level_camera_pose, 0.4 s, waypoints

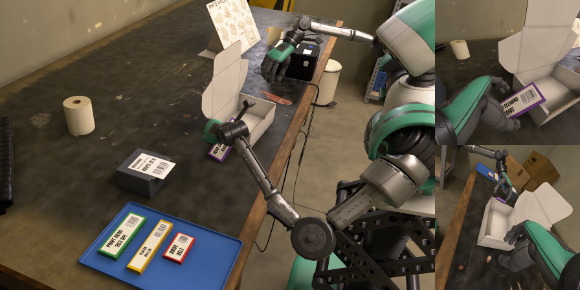R 253 599 1269, -9 99 -8, -74 -12 -66, 33, tips 15 23 125, 21 71 125, 4 71 125, -13 72 121, -27 73 109. L 59 667 969, 33 77 54, 81 7 -59, 72, tips 15 -3 124, 24 -91 125, 6 -91 126, -10 -40 66, -21 -39 60. Base. Camera 748, 3 59 81, 100 -5 0
R563650567491599492426488434033t500500500i500500500m500500500r500500500l500500500 L515667492533577554581507441072t500500500i500500500m500500500r500500500l500500500 B500500500

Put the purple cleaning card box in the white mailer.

Rm500502501l500499500 L518673496531577555582509443072
